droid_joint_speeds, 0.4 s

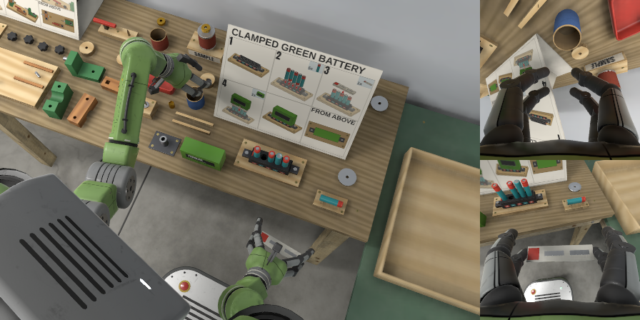R joints -48 -67 36 117 115 70 -41, 332 -151 977, 76 -7 -64, -9 -100 0, 126, tips 18 -74 147, 18 74 147, -18 62 146, -18 -62 146. L joints 17 17 16 77 58 -105 -102, 645 255 998, 46 -31 -83, 53 85 -2, 32, tips 19 24 147, 18 -24 147, -18 -25 147, -18 25 146. Torso joints 840. Base. Camera 104 -155 2087, 32 17 -93, 45 -89 -1

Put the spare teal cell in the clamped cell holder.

[0.00, 0.00, -0.01, 0.01, 0.00, 0.01, -0.01, 0.00, 0.000, 0.000, 0.000, 0.000, 0.000, 0.000, 0.000, 0.000, 0.000, 0.000, 0.000, 0.000, -0.36, -0.16, 0.11, 0.18, 0.20, -0.16, 0.06, 0.74, 0.000, 0.000, 0.000, 0.000, 0.000, 0.000, 0.000, 0.000, 0.000, 0.000, 0.000, 0.000, -0.002, 0.000, 0.000, 0.000]
